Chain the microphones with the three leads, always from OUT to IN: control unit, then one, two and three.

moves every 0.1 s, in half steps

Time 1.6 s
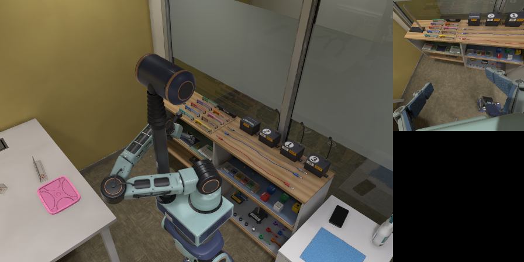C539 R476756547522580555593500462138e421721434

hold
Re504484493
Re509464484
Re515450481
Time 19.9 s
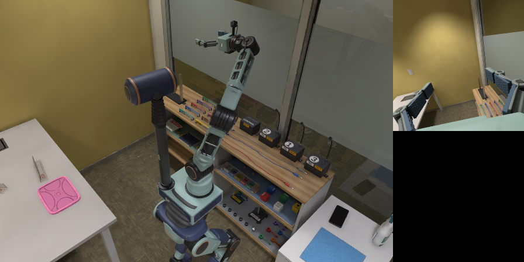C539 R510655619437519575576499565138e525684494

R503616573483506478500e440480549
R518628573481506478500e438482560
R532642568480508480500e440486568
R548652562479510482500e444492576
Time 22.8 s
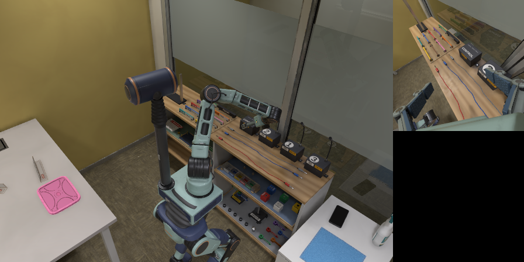C539 R583787612480574564595500531138e515705571

E400502
E374503
E354503
E342503
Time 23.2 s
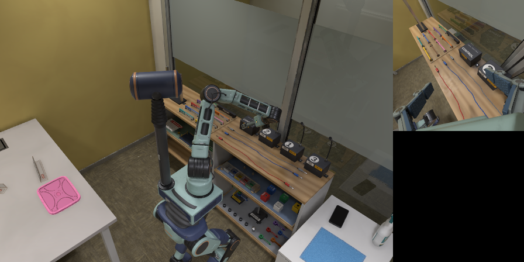C539 R583787612480574564595500531138e515705571

E339503
E344503
E357503
E378503
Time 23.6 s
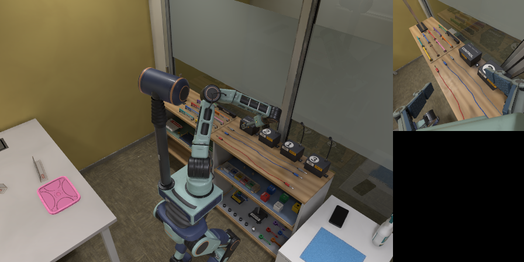C539 R583787612480574564595500531138e515705571

E405502
E437501
hold
hold
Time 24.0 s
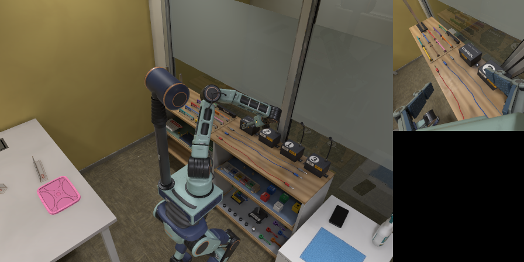C539 R583787612480574564595500531138e515705571

hold
hold
hold
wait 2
R495506508498498499460
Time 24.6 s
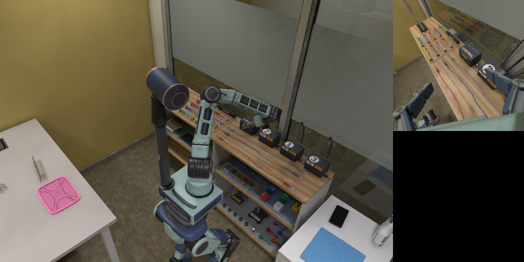C539 R583787612480574564595500531138e515705571

R486514519496494500460
R474528538494488499460
R466538552492484497460
R455548564489480495460
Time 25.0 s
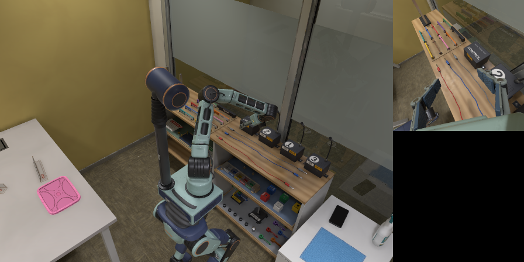C539 R577794621475578557592500540098e513709574

R451552571488478493460e474538538
R447554573490476494460e473544540
R447554573490476494460e475544536
R450554573488478493469e477544533
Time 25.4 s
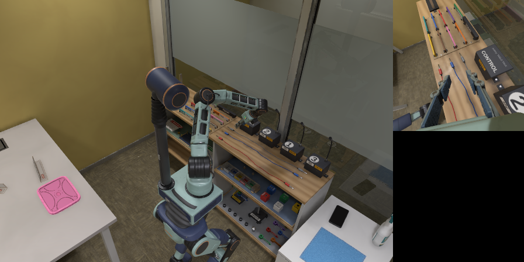C539 R566806637469584545583501556040e508718583

R451554571491478492500e481544531
R462554568493480493500e488548530
R478552566494486494500
R496546559498492496500
